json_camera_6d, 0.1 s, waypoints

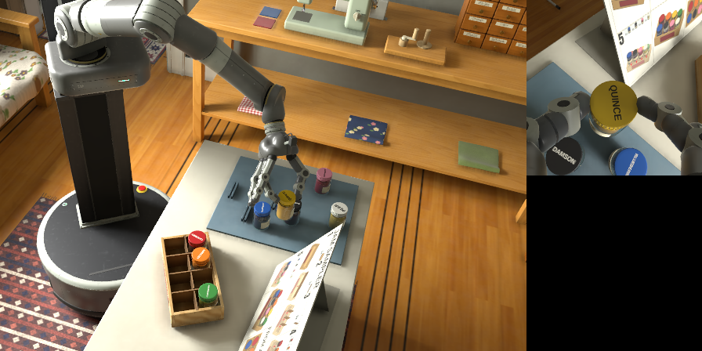R 64 52 1577, 16 98 -6, -91 13 -39, 44, tips 0 -35 176, 30 108 170, 0 32 178, -30 95 177. Base. Camera 2087, 8 -72 -69
{"arm": {"position": [0.064, 0.052, 1.577], "rotation": [0.378, -0.116, -0.918, -0.911, 0.130, -0.392], "gripper": 0.044, "thumb": [0.000, -0.035, 0.176], "index": [0.030, 0.108, 0.170], "middle": [0.000, 0.032, 0.178], "ring": [-0.030, 0.095, 0.177]}, "base": [0.000, 0.000, 0.000]}

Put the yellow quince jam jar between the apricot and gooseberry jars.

{"arm": {"position": [0.042, 0.065, 1.561], "rotation": [0.337, -0.107, -0.936, -0.935, 0.076, -0.345], "gripper": 0.029, "thumb": [0.000, -0.021, 0.172], "index": [0.030, 0.109, 0.169], "middle": [0.000, 0.011, 0.171], "ring": [-0.030, 0.094, 0.177]}, "base": [0.000, 0.000, 0.000]}
